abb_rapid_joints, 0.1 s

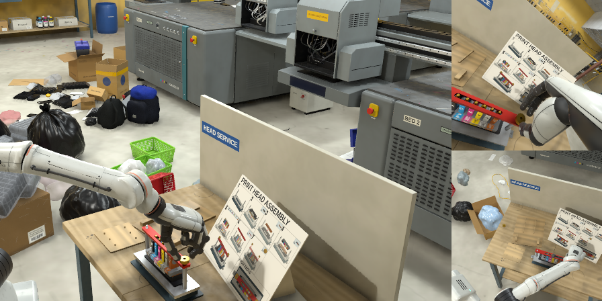R joints 23 -2 108 16 47 -56, 605 -133 164, 7 1 -100, 99 8 7, 24, tips 17 43 175, 35 91 178, 8 86 176, -14 61 80, -32 59 73. Torso joints 364. Base. Camera 229 -1426 1055, 33 86 -39, 94 -35 3
MoveAbsJ [23.0,-2.4,108.2,16.2,46.9,-56.0], vmax, fine, tool0;
g_MoveTo 24.4;
Set_thumb [16.6,42.8,175.3];
Set_index [34.9,90.7,178.1];
Set_middle [8.2,86.3,176.0];
Set_ring [-13.7,61.0,80.1];
Set_little [-32.2,59.0,72.8];
Set_torso [364.1];
Set_base [0.0,0.0,0.0];

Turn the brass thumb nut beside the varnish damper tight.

MoveAbsJ [22.0,-4.0,105.2,12.2,50.5,-53.0], vmax, fine, tool0;
g_MoveTo 43.9;
Set_thumb [20.6,33.8,176.3];
Set_index [33.9,98.7,178.1];
Set_middle [9.2,98.3,178.0];
Set_ring [-13.7,58.0,88.1];
Set_little [-31.2,57.0,76.8];
